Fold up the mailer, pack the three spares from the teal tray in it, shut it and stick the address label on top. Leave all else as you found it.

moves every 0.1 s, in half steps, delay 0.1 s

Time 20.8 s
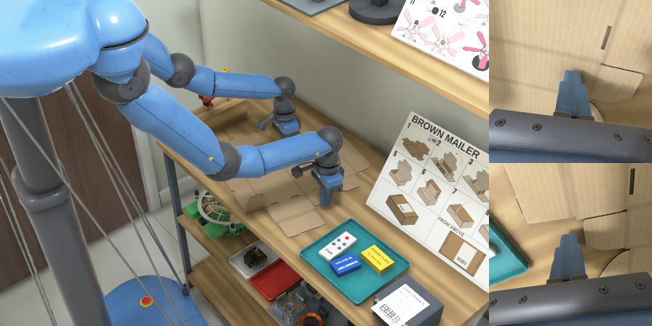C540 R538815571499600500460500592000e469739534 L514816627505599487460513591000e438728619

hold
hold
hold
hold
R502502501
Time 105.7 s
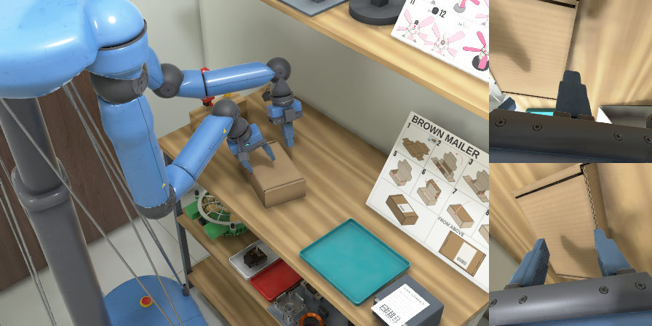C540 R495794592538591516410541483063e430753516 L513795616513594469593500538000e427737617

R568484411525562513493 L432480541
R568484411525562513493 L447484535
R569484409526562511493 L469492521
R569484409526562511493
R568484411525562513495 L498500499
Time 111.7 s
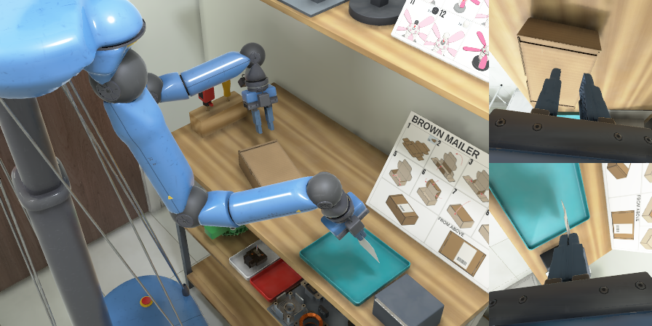C540 R550777509541588524575453546000e451750507 L497790626513594468593500537028e414744619

R446502612496506507500
R445500609496506507500
R443500609502504499500
R439500608507504490500
R436498605509506484500
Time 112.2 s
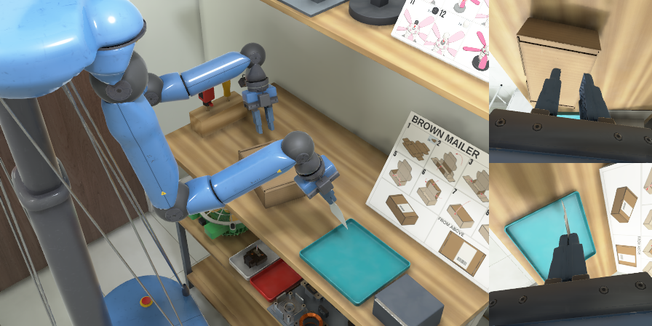C540 R536778540538590520580457542000e440752514 L497790626513594468593500537028e414744619

R434496602509506482500
R432498602511506482500
R432498602512506480500
R433498600510506480500
R431500599509506482500
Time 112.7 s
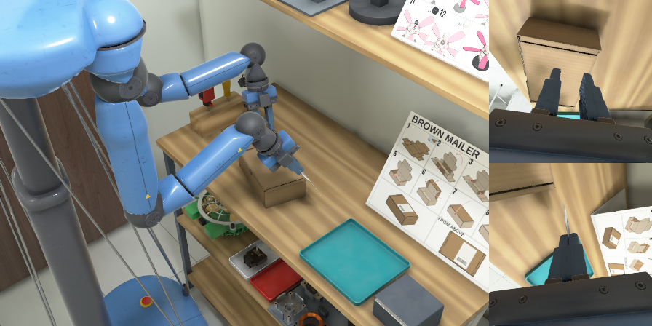C540 R517777569555580523573441533000e424753509 L497790626513594468593500537028e414744619

R434508596512506480500
R440518589513504477500
R454532568512502472500
R470540548511500474500
R485528525509498484500
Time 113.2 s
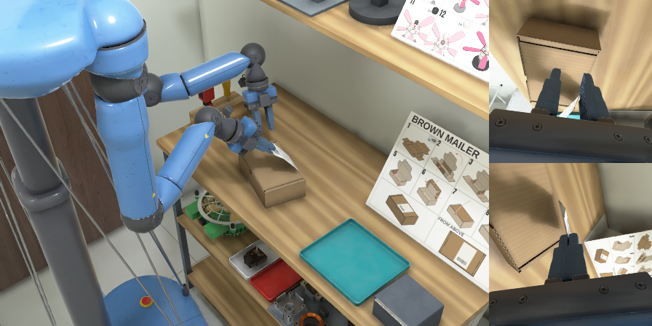C540 R501781593572564527559423523000e424753506 L497790626513594468593500537028e414744619

hold
hold
hold
R488526492
R477550487 L502502494
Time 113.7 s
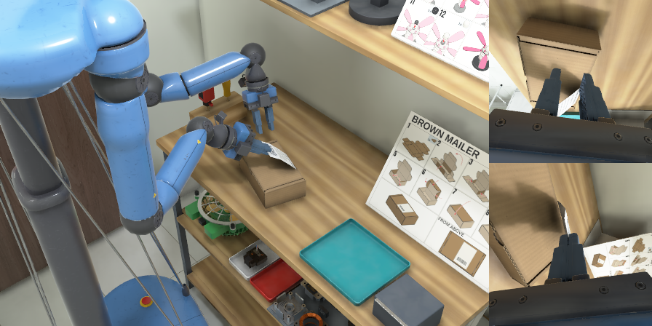C540 R499784596576557530553418521000e424753505 L497790626513594468593500537028e414744619

R477552487 L516510459
R480544490 L530518423
R486538492501500498500 L536522408
R489532495501500496500 L537522413
R491526495 L529524425
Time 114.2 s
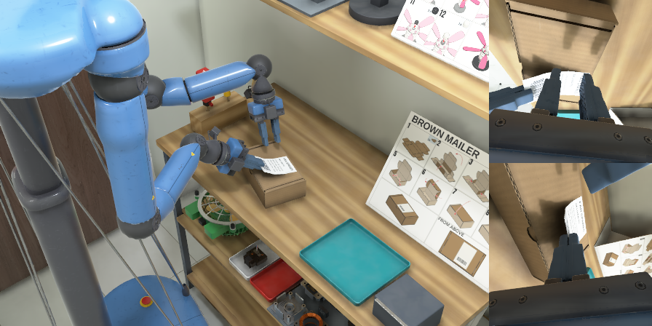C540 R493797594577556530552417521000e423753501 L502793612513594469593500537028e417743615

R493520496501500498500 L522526442
R496510499 L515530463
R496506499500498500500 L508534477
L503532488
R500502500499500502510 L501526498
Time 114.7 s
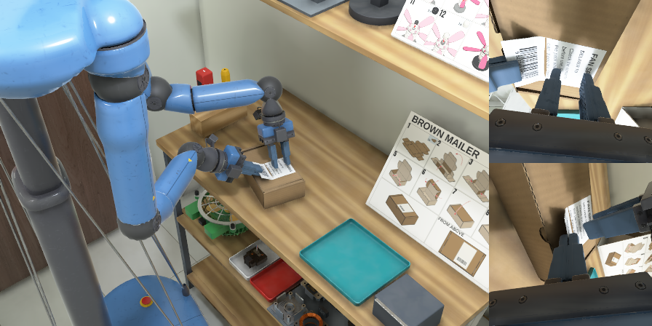C540 R492801593578554531550416520000e423753500 L508802597513594469593500537028e421741610

R499500502499500502509 L499518502
R499498502
hold
R496496499
R479484492 L498518499
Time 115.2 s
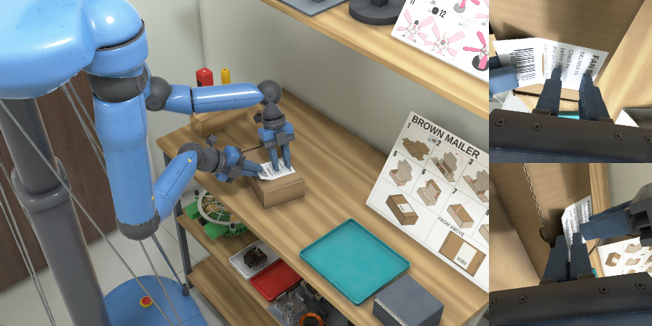C540 R492801593578554531550416520009e423753500 L508803597514594469593499537027e421741610

R468474481 L498516499
R482464453499500504500 L498500499
R502460426498500508540 L494484498
R512462412497500510540 L466480487
R515464409496500507540 L439488475
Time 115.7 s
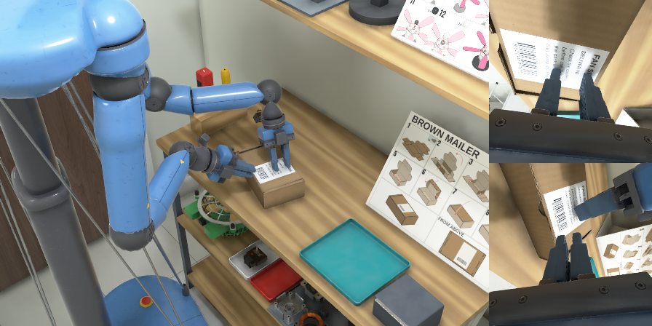C540 R487793583576557531553418521009e420750489 L508802597513594469593500537028e421742609

R517466407497502503540 L449504482
R517472416499502504533 L479516494
R512484449 L498524499
L504524501
L504516501
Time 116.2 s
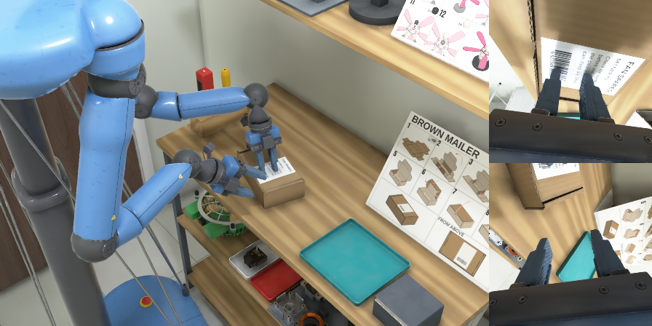C540 R491785561573562529557421522060e403744478 L499803593513594469593500537027e412746608

hold
R504502501
hold
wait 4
R508504502
R510504503
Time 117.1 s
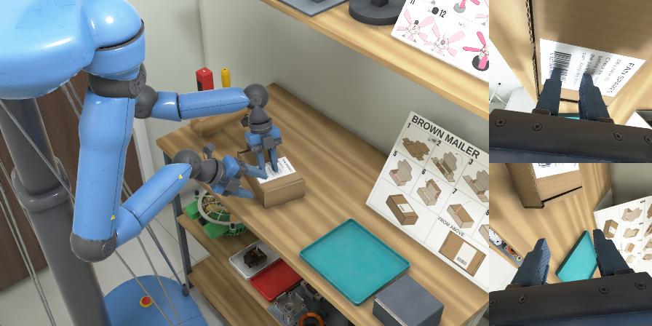C540 R491785561573561529557421522060e404744478 L499803593514594469593499537027e412746608

hold
hold
L504510501
L504484501
L500456506499500502533
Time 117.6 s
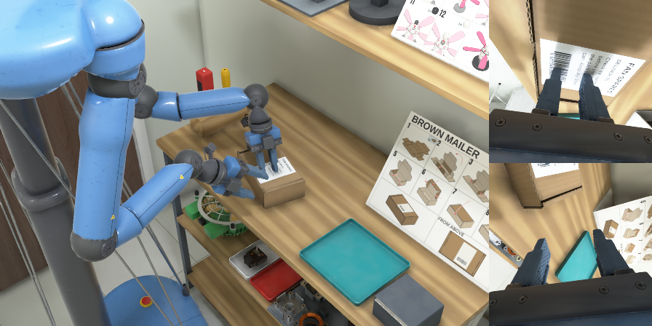C540 R492786561573561529557421522060e404744478 L499803593513594469593500537028e412746608

L484442535
L463446565
R496498499 L456448577
L455452579
L461458572
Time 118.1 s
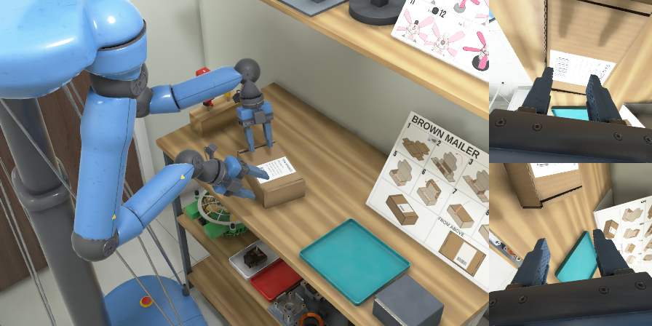C540 R492786561573562529557421522060e404744478 L492788607513594468593500537053e408748611

L469466560
L482478534
hold
L499500502
L500500500
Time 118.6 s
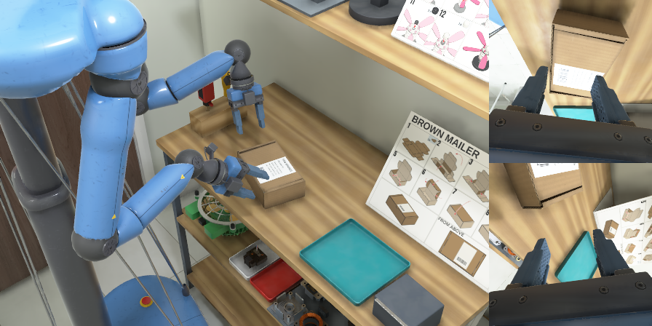C540 R492786561573562529557421522060e403744478 L486782618513594468593500537060e405748615

hold
hold
hold
hold
hold
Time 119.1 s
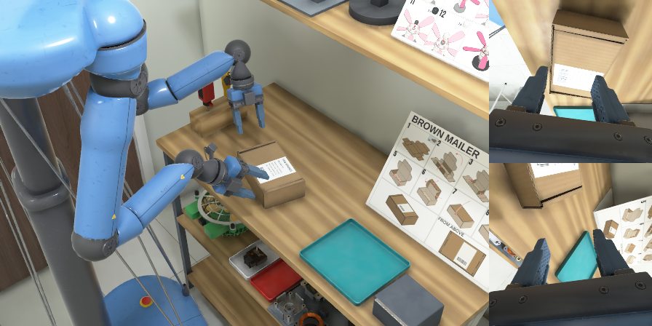C540 R492786561573562529557421522060e403744478 L487782618513594468593500537060e405748615

hold
hold
hold
hold
hold
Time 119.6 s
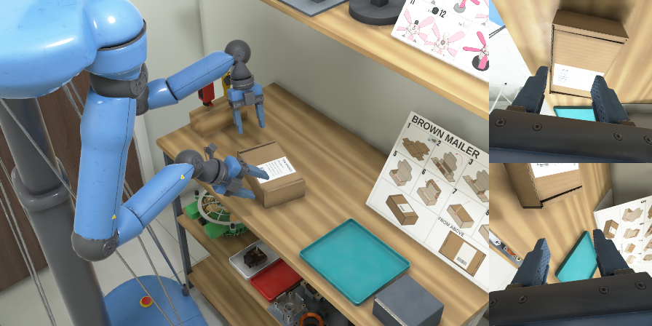C540 R492786561573562529557421522060e403744478 L486782618513594468593500537060e405748615

done
